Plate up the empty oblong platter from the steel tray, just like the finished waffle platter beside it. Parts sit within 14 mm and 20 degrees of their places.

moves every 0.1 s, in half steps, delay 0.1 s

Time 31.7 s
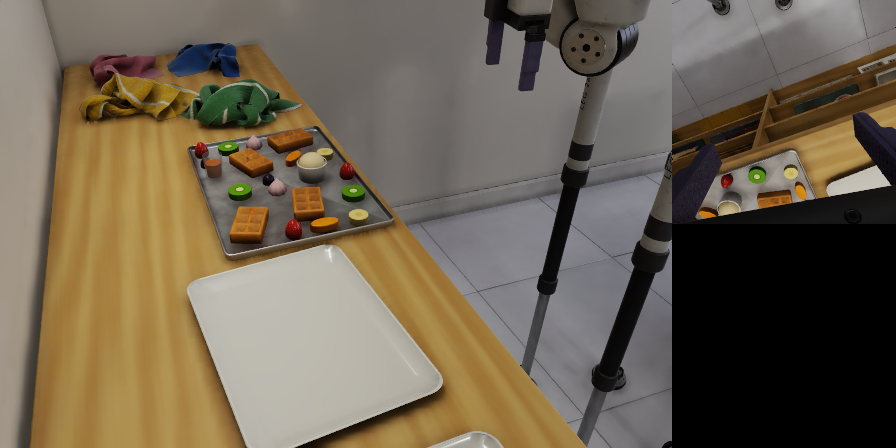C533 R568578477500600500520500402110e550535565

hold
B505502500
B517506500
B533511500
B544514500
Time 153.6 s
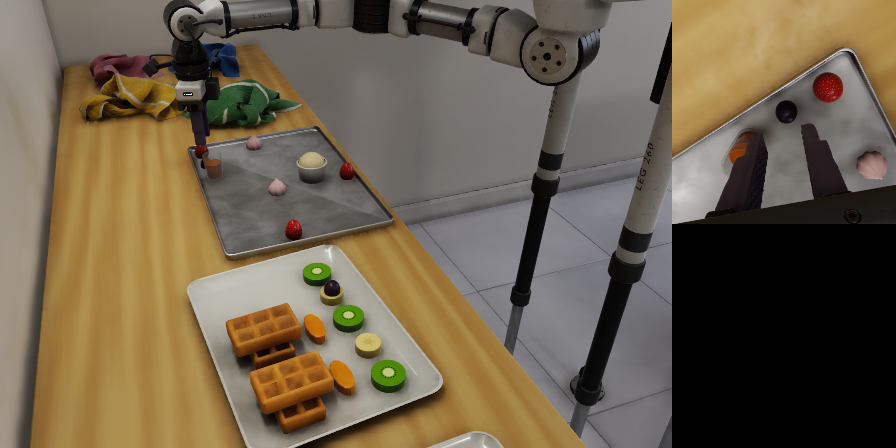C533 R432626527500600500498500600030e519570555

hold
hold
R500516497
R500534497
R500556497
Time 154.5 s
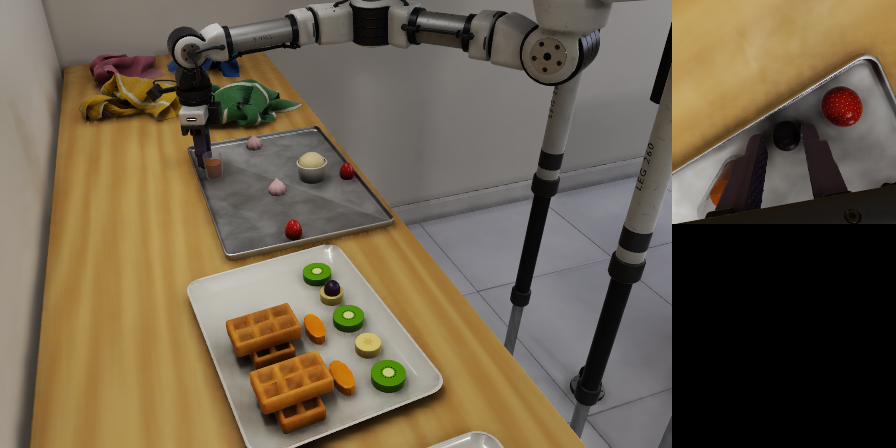C533 R432639527500600500498500600030e518576555

hold
hold
R500500500498500499496
hold
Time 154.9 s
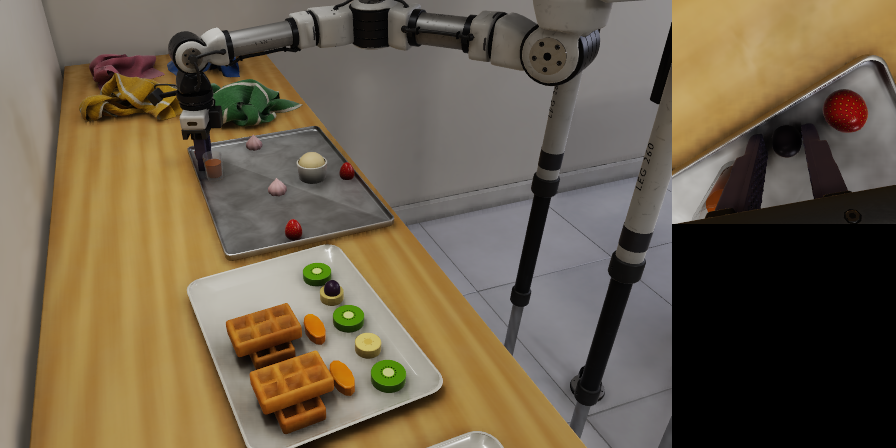C533 R432641527500600500498500600030e518577555

R500500500500500500500
hold
hold
hold
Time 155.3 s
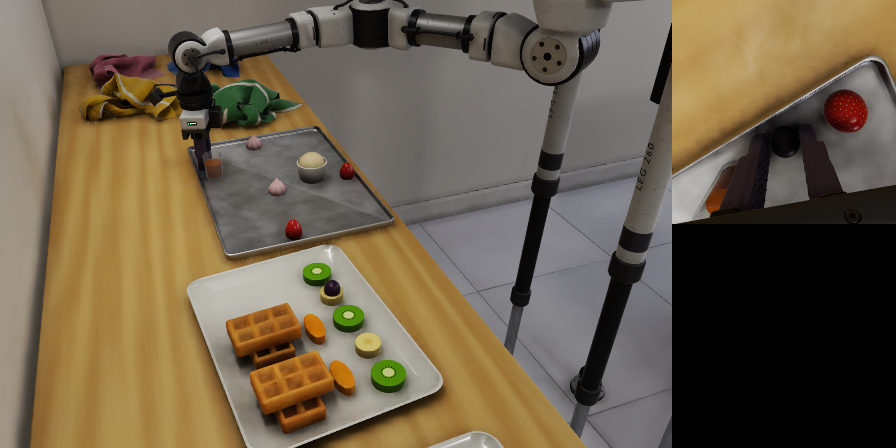C533 R432640527500600500498500600026e518577554

hold
hold
hold
R500500500500500500497
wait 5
R500488500
R500474500
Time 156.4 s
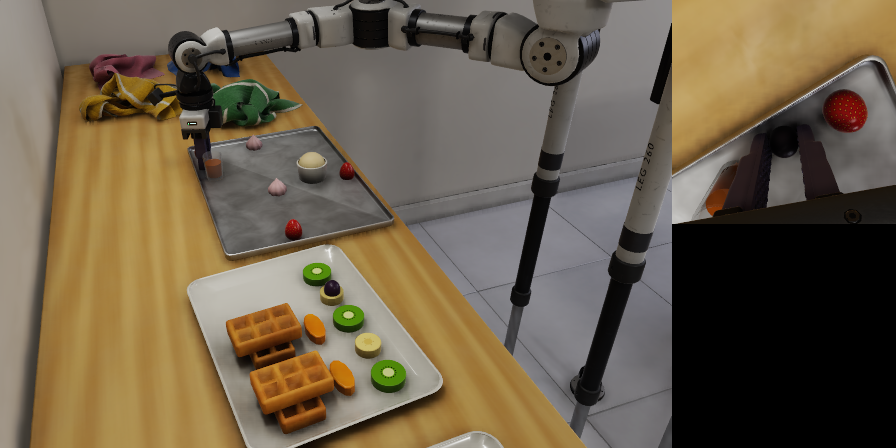C533 R432640527500600500498500600023e518577554

R500460500
R500458500
R500472500
hold
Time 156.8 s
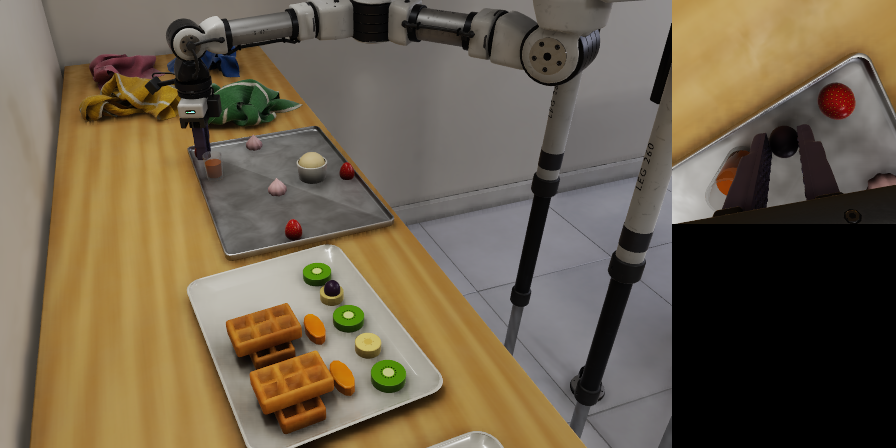C533 R432634527500600500498500600023e518574555

hold
R498488499
R501472496
R510452483
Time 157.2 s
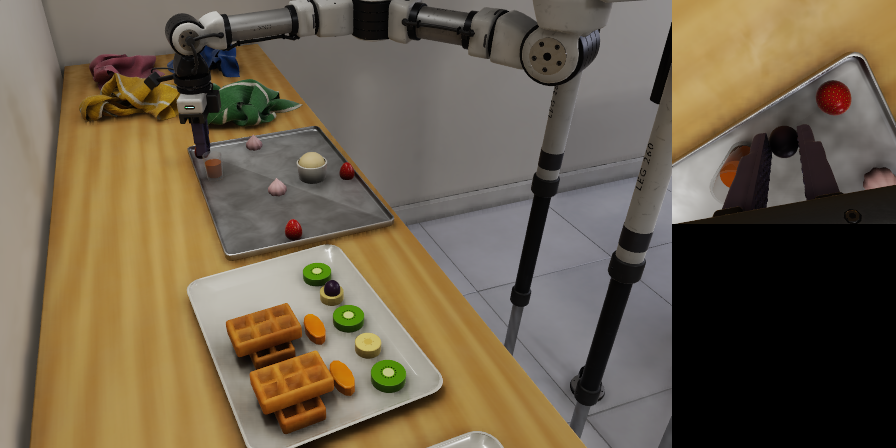C533 R432632527500600500498500600023e518573554

R521442466
R536446442
R548456421
R557470408
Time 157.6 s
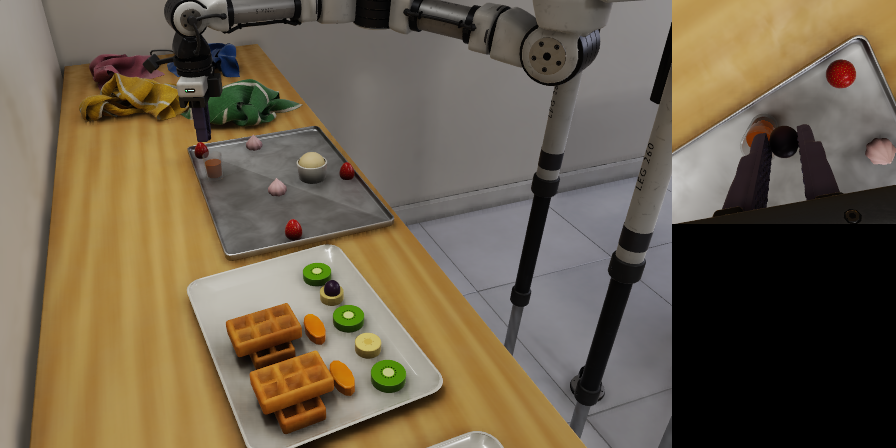C533 R437620518500600500497500600023e520566556

R557480406e501490498
R558488404e496496492
R558492404e494498488
R560496405
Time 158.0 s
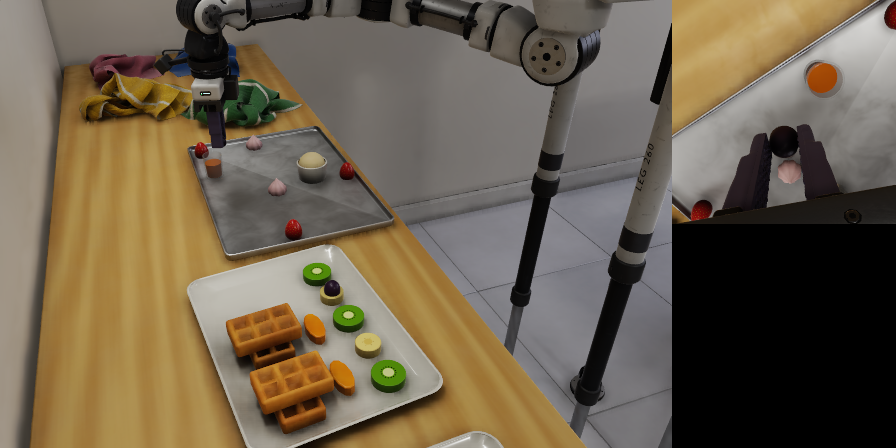C533 R448617501500600500498500600023e520564555

R558500404
R558502404
R558502404
R558504404
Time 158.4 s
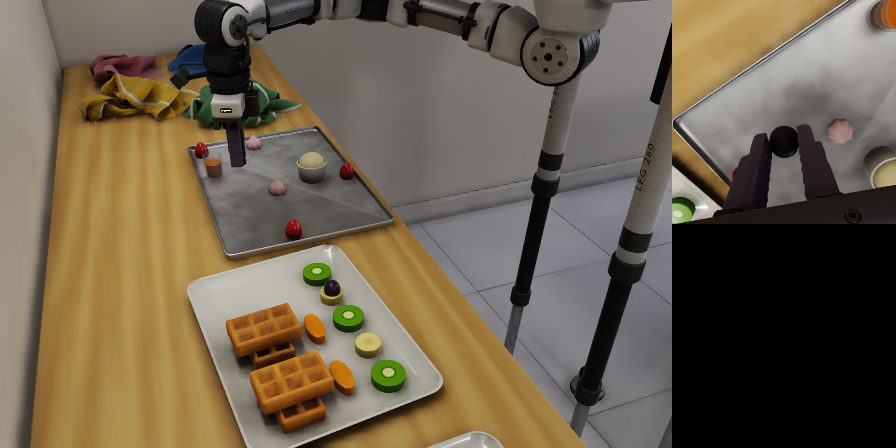C533 R461617479500600500498500600023e516563549

R559506402
R558508404
R560510405
R560512405
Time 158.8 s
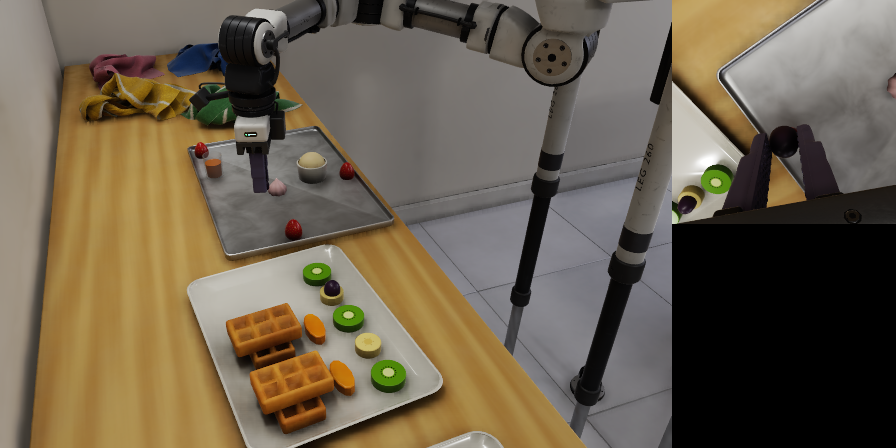C533 R472618461500600500498500600023e513562542

R558512404
R558512404499500502500
R560514405
R559516407e484514425
